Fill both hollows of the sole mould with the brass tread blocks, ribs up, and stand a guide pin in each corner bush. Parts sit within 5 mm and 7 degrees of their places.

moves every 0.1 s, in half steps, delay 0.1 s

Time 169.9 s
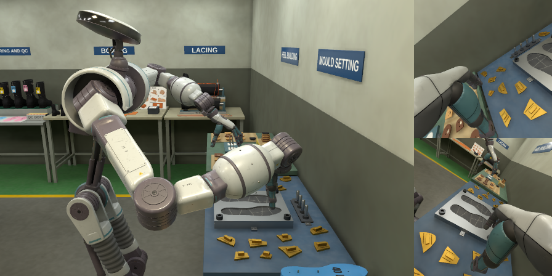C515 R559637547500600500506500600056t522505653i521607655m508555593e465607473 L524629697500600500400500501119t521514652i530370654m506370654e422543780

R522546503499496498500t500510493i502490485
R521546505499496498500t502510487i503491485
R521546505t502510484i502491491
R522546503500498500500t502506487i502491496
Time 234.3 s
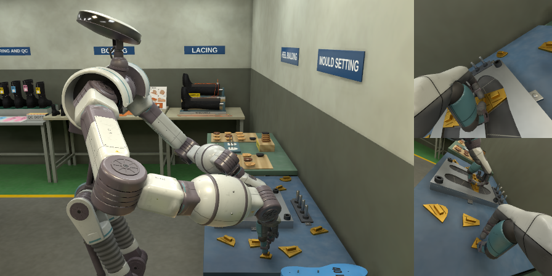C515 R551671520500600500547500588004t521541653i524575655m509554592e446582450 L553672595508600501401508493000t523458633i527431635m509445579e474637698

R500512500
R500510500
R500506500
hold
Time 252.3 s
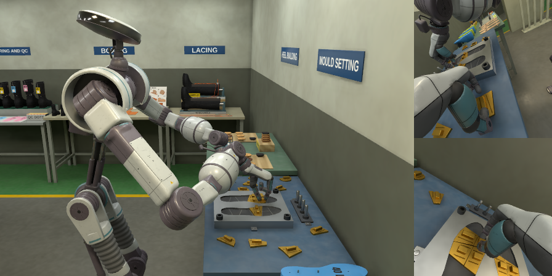C515 R562666614508600499599492487000t522544653i524571655m509556578e478631516 L518677666500600499468501595027t525475633i525409635m508446593e430603765

L500512500
L500512500
L500510500
hold
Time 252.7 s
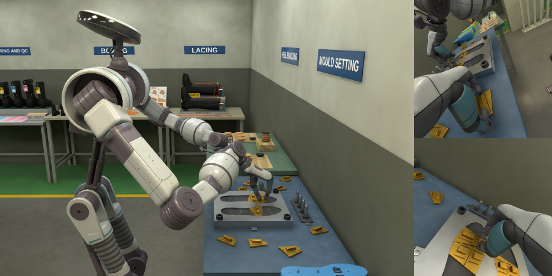C515 R562666614508600499599492487000t522544653i524571655m509556578e478631516 L518679666500600499469501595027t525475633i525409635m508446593e430604764

hold
Lt499496500i500503500
Lt499495500i500505500
hold
Lt500501500i500501500
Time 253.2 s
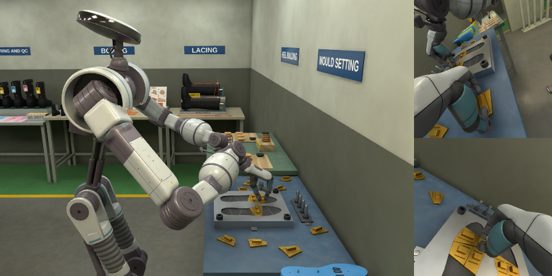C515 R562666614508600499599492487000t522544653i524571655m509556578e478631516 L518679665500600499468500595023t524472633i525411636m508446593e430604764

Lt501495499i501507498m500500498
Lt501488497i502513495m500501496
Lt502483495i503517493
Lt501484495m500500496
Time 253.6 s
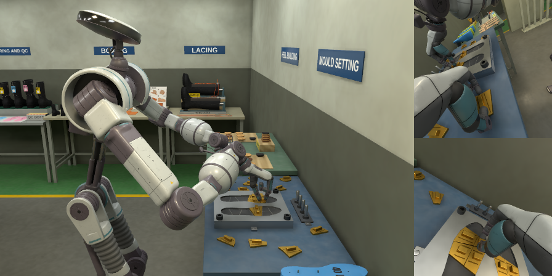C515 R562666614508600499599492487000t522544653i524571655m509556578e478631516 L518679666500600499468501595022t525471633i525411635m508446589e430604764

Lt501483495i503518493m501500496
Lm501500496
Lm500500496
Lm500500496
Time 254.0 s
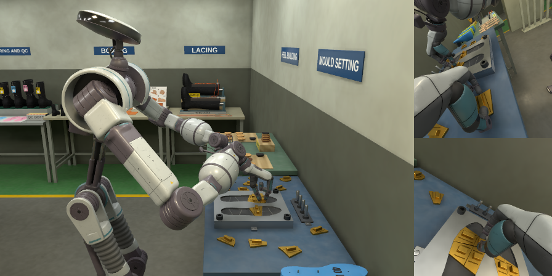C515 R562666614508600499599492487000t522544653i524571655m509556578e478631516 L518679666500600499468501595022t525471633i525411636m509446584e430604764

hold
Lm500499497
L501500502
hold
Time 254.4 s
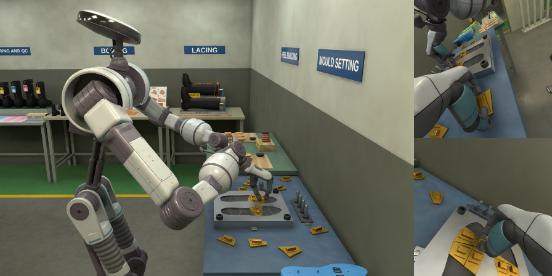C515 R562666614508600499599492487000t522544653i524571655m509556578e478631516 L518679666500600499469501595022t525471633i525411636m509445580e430604764

Lm500499498
L500500500
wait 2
Lt500492498i501510497
L500498500t500500499i500501500
Lt500501500i500499500
L500498500
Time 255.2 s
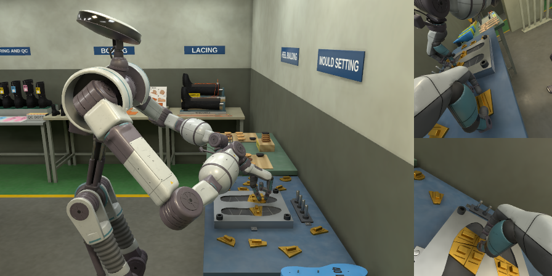C515 R562666614508600499599492487000t522544653i524571655m509556578e478631516 L518679666500600499468501595023t525472633i525411636m509444578e430604764

Lt500501500i500498499
L500498500t500502500i500498500
L500498500t500503500i500498500
L500496500t500502500m500501505
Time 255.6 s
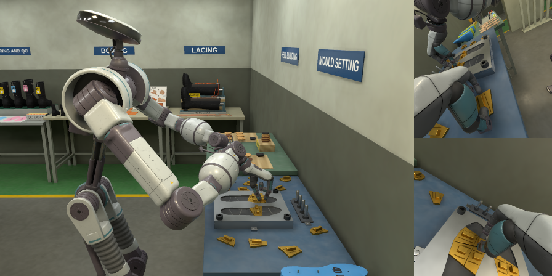C515 R562666614508600499599492487000t522544653i524571655m509556578e478631516 L518678666500600499468501595026t525473633i525409636m509444578e430603764

L500488500m500502509
L500480500m500501511
L500480500i500500499
L500486500m500499505
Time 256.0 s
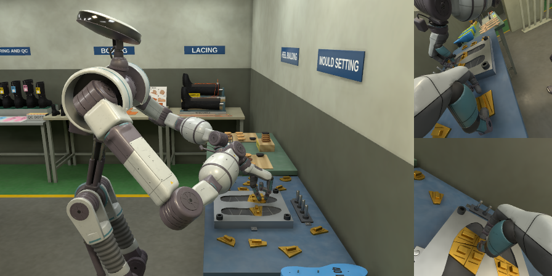C515 R562666614508600499599492487000t522544653i524571655m509556578e478631516 L518676666500600499468500595027t525475633i525408636m509446589e430602765

hold
Lm500500502
hold
hold
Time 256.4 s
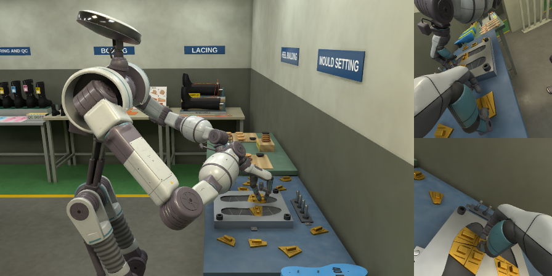C515 R562666614508600499599492487000t522544653i524571655m509556578e478631516 L518674666500600499469500595027t525475633i525408635m509446592e430602765

L500502500502502499500t499497500i500503500
L501506502502506499500t500496499
L501510502500506500500t500499500i500501500
L501512502t500499500i500502500
L500512500t500494499i501507498m500500497
